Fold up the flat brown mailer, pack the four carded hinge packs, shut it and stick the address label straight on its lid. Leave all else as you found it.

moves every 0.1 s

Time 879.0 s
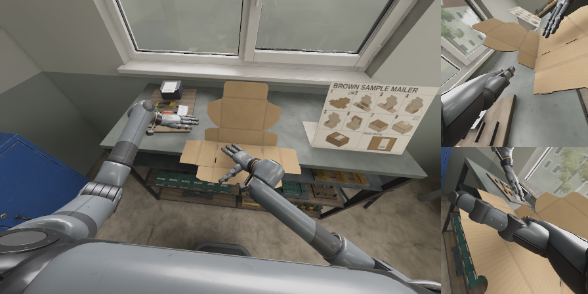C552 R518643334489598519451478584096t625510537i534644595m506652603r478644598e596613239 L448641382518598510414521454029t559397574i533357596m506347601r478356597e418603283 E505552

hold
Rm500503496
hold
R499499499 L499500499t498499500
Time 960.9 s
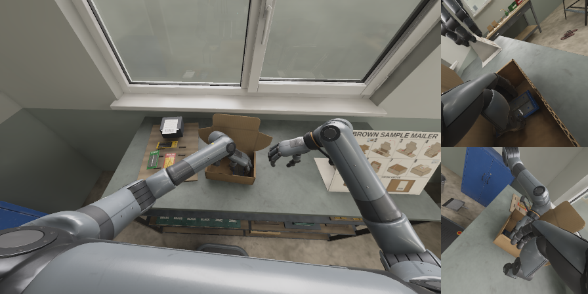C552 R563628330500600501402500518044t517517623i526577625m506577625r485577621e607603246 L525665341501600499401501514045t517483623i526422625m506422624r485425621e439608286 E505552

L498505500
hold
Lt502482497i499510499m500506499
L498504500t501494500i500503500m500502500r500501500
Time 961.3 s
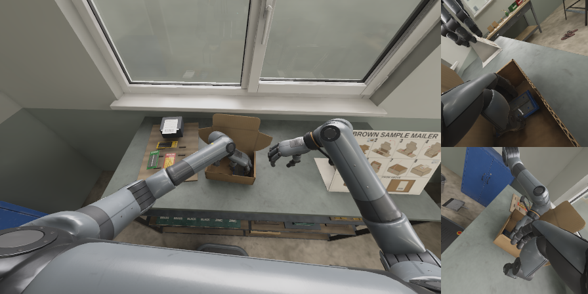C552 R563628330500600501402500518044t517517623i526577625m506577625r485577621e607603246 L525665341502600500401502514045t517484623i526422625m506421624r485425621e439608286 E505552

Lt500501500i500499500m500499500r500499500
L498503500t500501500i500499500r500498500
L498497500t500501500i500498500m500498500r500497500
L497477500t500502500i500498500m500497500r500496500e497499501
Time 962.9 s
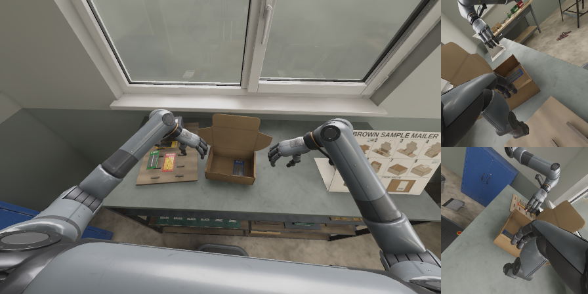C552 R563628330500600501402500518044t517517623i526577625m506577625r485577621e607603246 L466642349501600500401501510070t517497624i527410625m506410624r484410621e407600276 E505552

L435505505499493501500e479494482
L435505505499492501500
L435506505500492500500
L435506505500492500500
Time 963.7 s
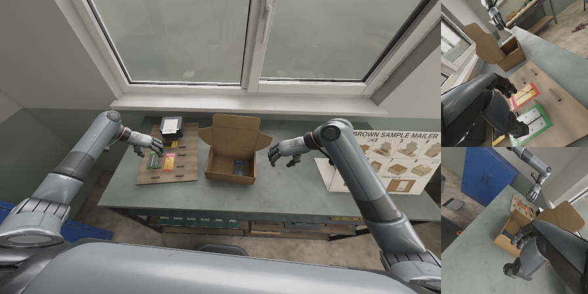C552 R563628330500600501402500518044t517517623i526577625m506577625r485577621e607603246 L415648352504600500401504490070t517497624i527410625m506410624r484410621e395593267 E505552

L482533501501498488500
L495525500501500492500
L500509501501500497500
L501500500
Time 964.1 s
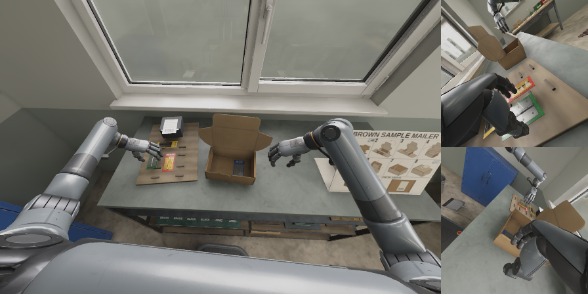C552 R563628330500600500402500518044t517517623i526577625m506577625r485577621e607603245 L411658353517599502402517488070t517497624i527410625m506410624r484410621e398595269 E505552

hold
L500500499500500501500
hold
L499503501t500495500i500505500m500505500r501506500
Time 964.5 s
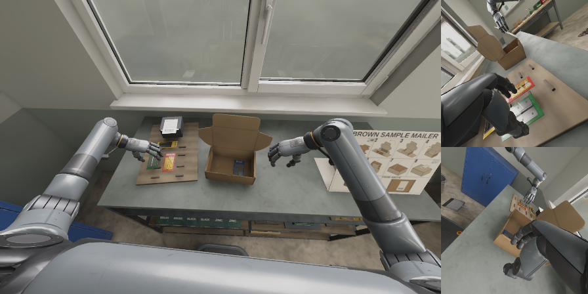C552 R563628330500600501402500518044t517517623i526577625m506577625r485577621e607603246 L411658353516599502402516488070t517497624i527410625m506410624r484410621e398596269 E505552

L499507501500500499500
L500510500500500498500m500505500
L500512500t500496500i500505500m500505500r501505500
L499509500500500499500t500496500i500505500m500505500r500505500
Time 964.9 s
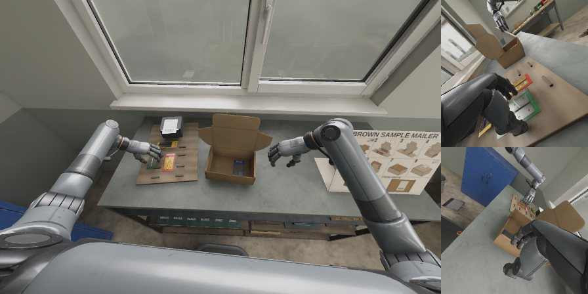C552 R563628330500600501402500518044t517517623i526577625m506577625r485577621e607603246 L411662353518598502402518488059t518492624i527417625m506416624r484417621e399596271 E505552

L499504500t500496500i500505500m500505500r500505500
Lt499496500i500505500m500505500r500505500
Lt499495500i500505500m500505500r500505500
Li500505500m500505500r500505500
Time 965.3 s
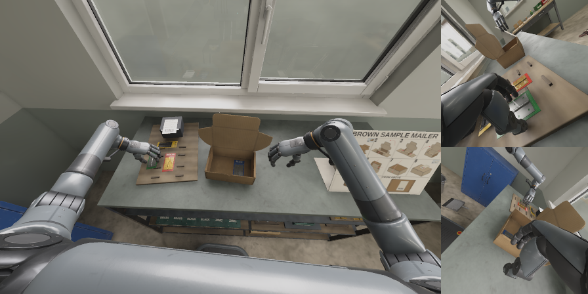C552 R563628330500600501402500518044t517517623i526577625m506577625r485577621e607603246 L411662353518598502402518488051t517490624i526423625m506422624r485423621e400596272 E505552

Li500505500m500505500r500505500
L501503500t499500500i500501500m500505500r500499500
Lt500491499i500504499m500501499r500501500
Lt500481498i499508498m500502499r500501500
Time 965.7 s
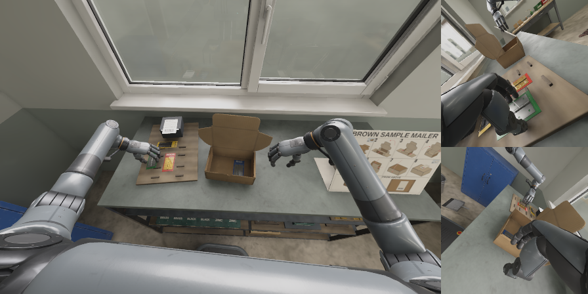C552 R563628330500600501402500518044t517517623i526577625m506577625r485577621e607603246 L411662353518598502402518488049t517490623i526425625m506425624r485424621e400596272 E505552

L500493500500500502500t501472496i499512498m500504499r500503500
L501476501499500507500t501474496m500505499
L506463500499501510500t502474496i499514498m500508499r500504499
L513462498499502509500i499515497m500509498
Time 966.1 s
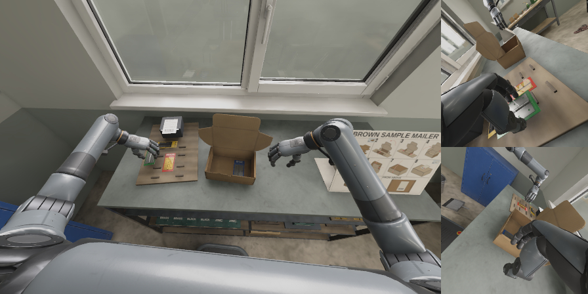C552 R563628330500600500402500518044t517517623i526577625m506577625r485577621e607603246 L412652353507600500401507489046t517487624i526425625m506424625r485424621e396594268 E505552

L524470496499503507500
L536479496500505505500
L547489495500507502500t501487496i499509498m500508499r500502500
L553493495500507500500t498510504i500494503m500499502r500500501
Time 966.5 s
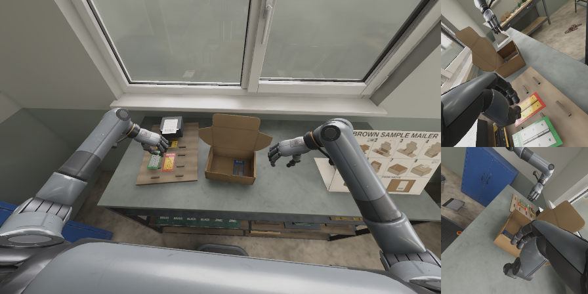C552 R563628330500600501402500518044t517517623i526577625m506577625r485577621e607603246 L428644351500600500400500497005t519460619i525442621m506435622r485429620e395594267 E505552

L536497496500505500500t498509504i500496503m500501502r500503501
L513498498t498508504i500497503m500502502r500503501
Lt500499501i500503500r500505500
Lt500496500i500505500m500505500r500505500
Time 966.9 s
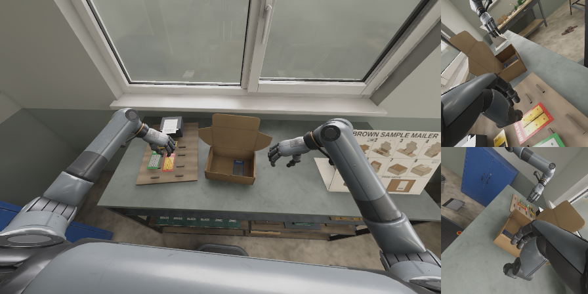C552 R563628330500600501402500518044t517517623i526577625m506577625r485577621e607603246 L434643351500600500400500500016t517469623i525438625m506436625r485431621e396595268 E505552

L499501500t500496500i500505500m500506500r500505500
Lt500496500i500504500r500505500
Lt500497500i500505500m500505500r500505500
Lt500496500i500505500m500506500r500505500
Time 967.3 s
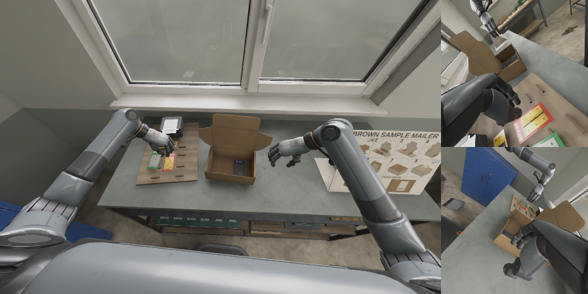C552 R563628330500600501402500518044t517517623i526577625m506577625r485577621e607603246 L434643350500600500400500500006t517465623i524443625m506442625r486437621e397596268 E505552

Lt500496500i500505500m500506500r500505500
Lt500501500i500501500m500501500r500502500
L491502499t500508500i501490500m500490500r500495500
L479505499t500514500i502484500m500485500r499489500
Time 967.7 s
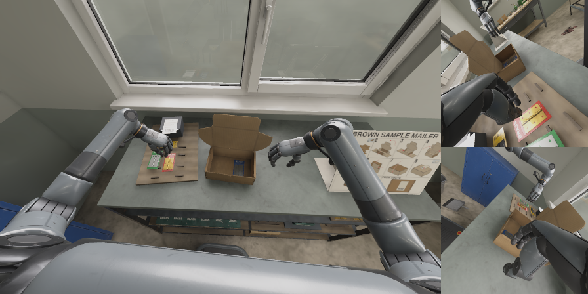C552 R563628330500600501402500518044t517517623i526577625m506577625r485577621e607603246 L433643350500600500400500500003t517464623i524445625m506444625r486440621e396595267 E505552

L471507498t500517500i502479500m500483500r499489500
L469507498t500518500i502481500m500483500r499487500
L471508498t500519500i502482500m500482500r499485500
L473508498t500514500i501487500m500485500r499487500
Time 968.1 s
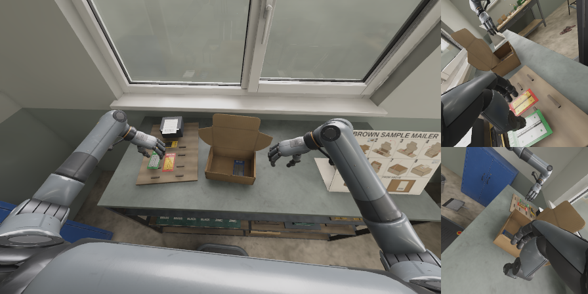C552 R563628330500600501402500518044t517517623i526577625m506577625r485577621e607603246 L419647349501600500400501500052t517488624i527418625m506420625r485422621e395594266 E505552

L479509498t500509500r499488500
L485510499
L492511500
L497511500
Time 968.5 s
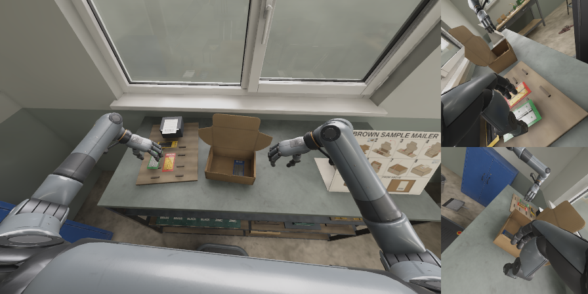C552 R563628330500600501402500518044t517517623i526577625m506577625r485577621e607603246 L414652349501600500400501500064t517494624i527413625m506414625r484413621e394593266 E505552

L499512500
L500512500
L501512500
L501512500500501500500
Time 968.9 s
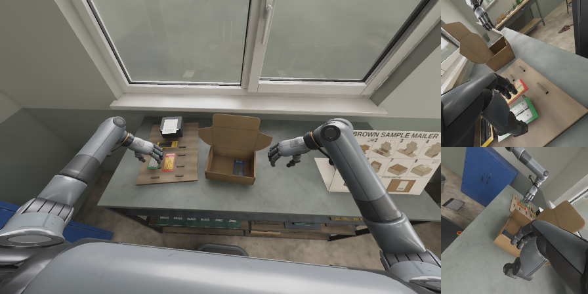C552 R563628330500600501402500518044t517517623i526577625m506577625r485577621e607603246 L414657349501600500400501500064t517494624i527413625m506414625r484413621e396595267 E505552

L500509500
hold
hold
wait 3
L499499500
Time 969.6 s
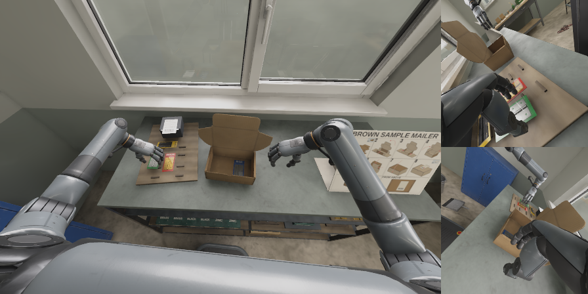C552 R563628330500600501402500518044t517517623i526577625m506577625r485577621e607603246 L414659349501600500400501501064t517494624i527413625m506414625r484413621e396595267 E505552

hold
hold
L500505499t500498500m500501500r500501500
L500511499t500494500i500504500m500505500r500505500
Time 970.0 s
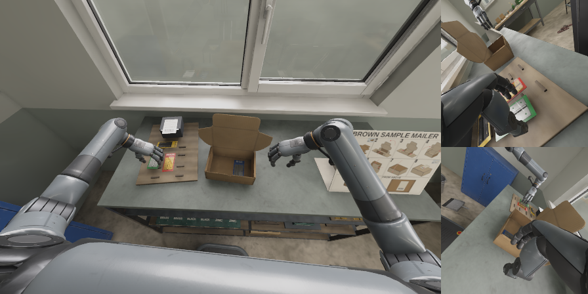C552 R563628330500600501402500518044t517517623i526577625m506577625r485577621e607603246 L413659349501600500400501501064t517494624i527413625m506414625r484413621e396595267 E505552

L500513500
L500511500t500495500i500504500m500505500r500505500
L499508500t500496500i500505500m500505500r500505500
Lt500496500m500505500r500505500
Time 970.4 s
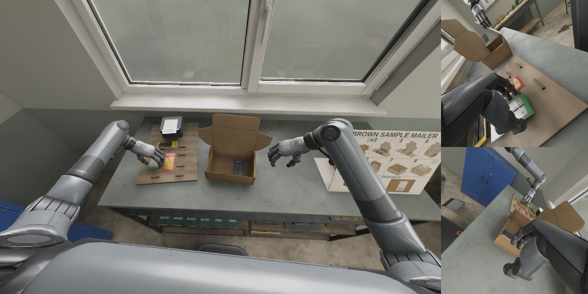C552 R563628330500600501402500518044t517517623i526577625m506577625r485577621e607603246 L413662349502600500400502501053t517488624i527416625m506420625r484419621e397596269 E505552

L499507500i499505500m500506500r500505500
Lt500501500m500501500r500505500
Li500505500r500505500
Lr500500499
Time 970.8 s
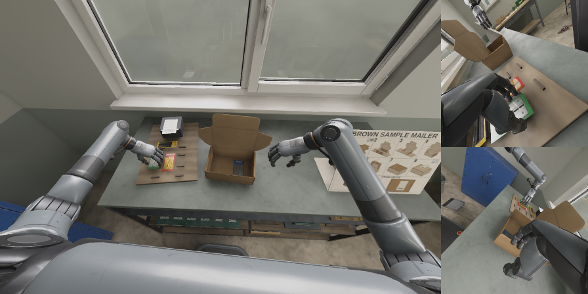C552 R563628330500600501402500518044t517517623i526577625m506577625r485577621e607603246 L414662349502600500400502501052t517488624i527418624m506422625r485423621e398596269 E505552

Lr500499500
L497507500i499505501
hold
hold
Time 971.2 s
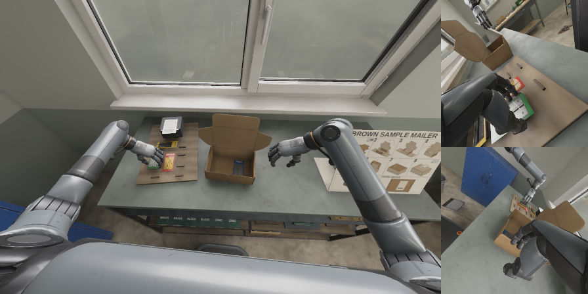C552 R563628330500600501402500518044t517517623i526577625m506577625r485577621e606603246 L414662349503600500400503501053t517489624i527418625m506422625r485423621e397596269 E505552

Lt500497500i500501500m500502500r500501500
Lt500487499i500506499m500504499r500502500
Lt501478497i499511498m500507498r500503499
L498505500t501476496i499515498m500508498r500504499
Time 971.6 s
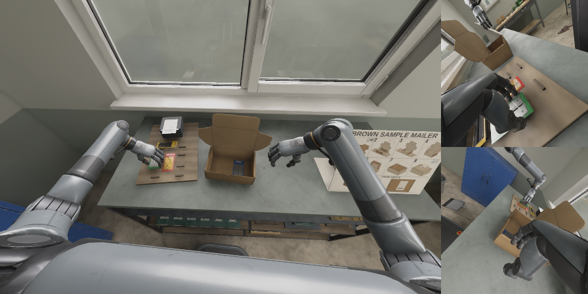C552 R563628330500600501402500518044t517517623i526577625m506577625r485577621e606603246 L414662349503600500400503501048t518484624i527419624m506421625r485423621e397596269 E505552

L497491500t501479496m500510497r500505499
L497474500t501478495i499516498m500513497
L503462500i499514498
L510462498i499513499m500511498
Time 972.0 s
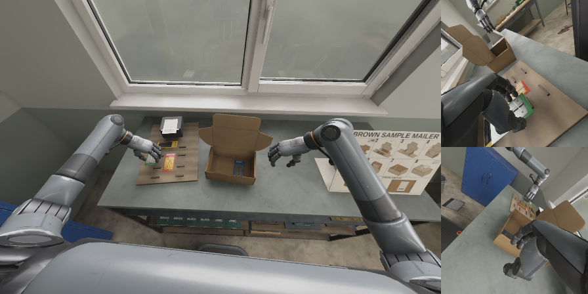C552 R563628330500600500402500518044t517517623i526577625m506577625r485577621e607603245 L414653348501600500400501501047t517485623i526422624m506423625r485424621e395594266 E505552

L523470497500502500500
L535479496500503500500
L546488495499504500500
L554494494499504500500
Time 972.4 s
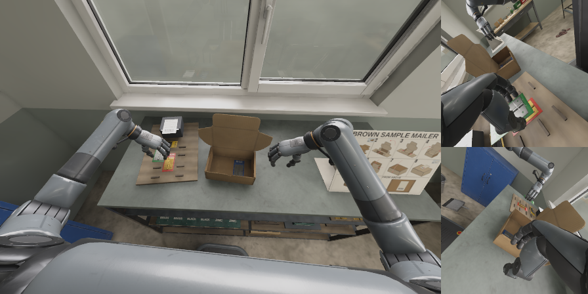C552 R563628330500600501402500518044t517517623i526577625m506577625r485577621e607603246 L428643347500600500400500505046t517486623i526422625m506423625r485424621e395594265 E505552

L558495494500505500500
L559495493500505500500
L560495493500505499500
L556495493500504499500
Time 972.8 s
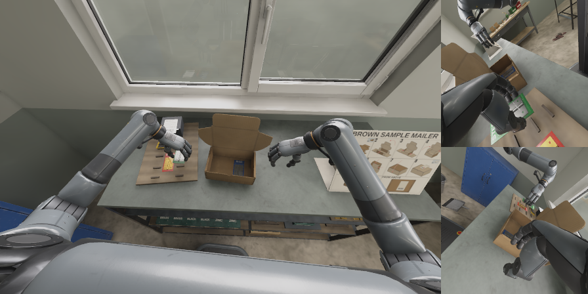C552 R563628330500600501402500518044t517517623i526577625m506577625r485577621e607603246 L453641345500600499401500512046t517486623i526422625m506423625r485424621e400599269 E505552

L536497495
L513499498501501500500
hold
L498500500500500499500
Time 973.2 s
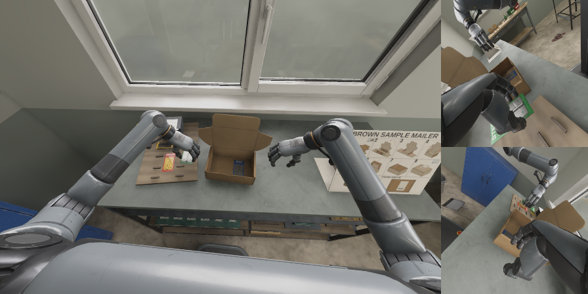C552 R563628330500600501402500518044t517517623i526577625m506577625r485577621e607603246 L462640344500600500401500514046t517486623i526422625m506423625r485424621e403600271 E505552

L499500500
L503500500
L524499499
L548499497
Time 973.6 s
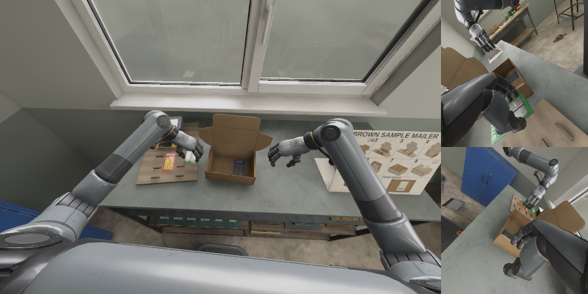C552 R563628330500600501402500518044t517517623i526577625m506577625r485577621e607603246 L466640344501600499401501514046t517486623i526422625m506423625r485424621e405601272 E505552

L561499494
L563501493
L559505492
L552511493t500475495i499511498
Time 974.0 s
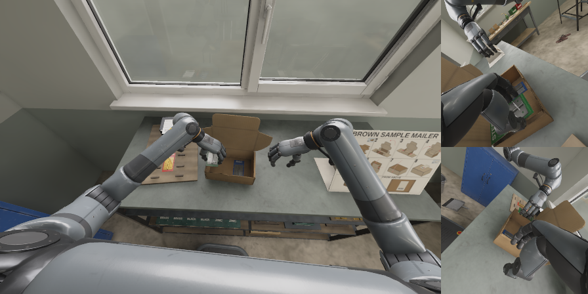C552 R563628330500600501402500518044t517517623i526577625m506577625r485577621e607603246 L495642341500600499401500514046t517486623i526422625m506423625r485424621e416604279 E505552

L536522495
L520534497
L507543498
L501546499
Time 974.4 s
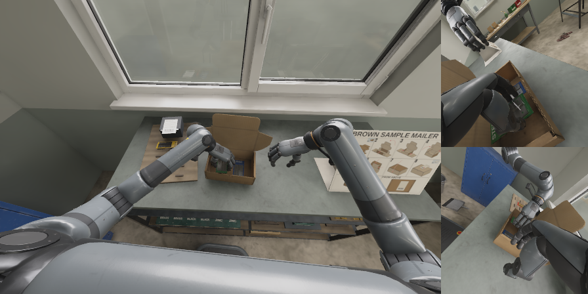C552 R563628330500600501402500518044t517517623i526577625m506577625r485577621e607603246 L503657340500600499401500514046t516486623i526422625m506423625r485424621e423608279 E505552

L499536500501500500500
L499522500
L499510500
hold
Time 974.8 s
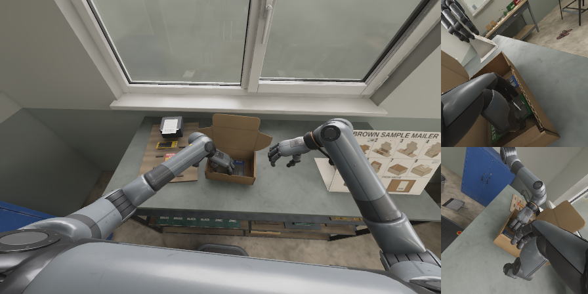C552 R563628330500600501402500518044t517517623i526577625m506577625r485577621e607603246 L503666340500600499401500514046t516486623i526422625m506423625r485424621e425609278 E505552

hold
Lt502480497i500509499m500508498r500503500
L500499500t501492499i500503499m500503499r500501500
Lt500501500i500499500m500499500r500499500
L500495500i500499500m500499500r500499500
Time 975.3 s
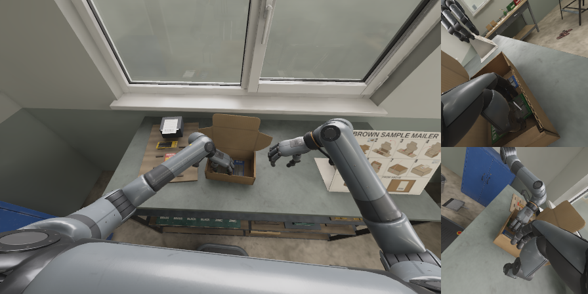C552 R563628330500600501402500518044t517517623i526577625m506577625r485577621e607603246 L503665340500600500401500514048t517487623i526421624m506422625r485423621e425609278 E505552

L501478500t500502500i500498500m500498500r500498500
L501460499t500502500i500498500m500498500r500497500
L501451500t500504500i500495500m500494500r499493500
L497451501t500508500i501491500m500490500r499489500
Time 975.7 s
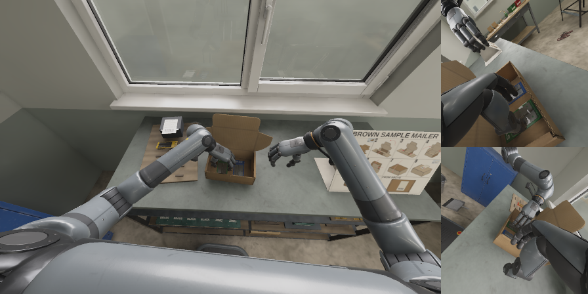C552 R563628330500600501402500518044t517517623i526577625m506577625r485577621e607603246 L503651340500600500401500514054t516489623i527419625m506419625r484420621e423607280 E505552

L482464506
L465480512
L451493516t500501500i500499500
L443500518
